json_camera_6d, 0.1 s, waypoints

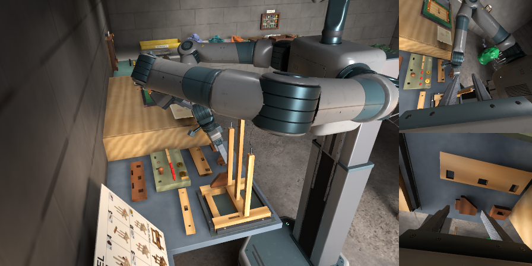R 107 99 1245, 38 74 56, -31 -47 83, 96. L -18 -109 873, 40 15 90, 72 -67 -21, 40. Base. Camera 759, -3 -86 -50
{"right": {"position": [0.107, 0.099, 1.245], "rotation": [-0.872, 0.487, -0.048, -0.308, -0.471, 0.827], "gripper": 0.096}, "left": {"position": [-0.018, -0.109, 0.873], "rotation": [-0.572, -0.731, 0.372, 0.715, -0.666, -0.210], "gripper": 0.040}, "base": [0.000, 0.000, 0.000]}

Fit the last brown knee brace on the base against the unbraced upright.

{"right": {"position": [0.111, 0.106, 1.251], "rotation": [-0.868, 0.494, -0.038, -0.305, -0.473, 0.827], "gripper": 0.096}, "left": {"position": [-0.019, -0.110, 0.873], "rotation": [-0.561, -0.739, 0.374, 0.721, -0.658, -0.218], "gripper": 0.040}, "base": [0.000, 0.000, 0.000]}
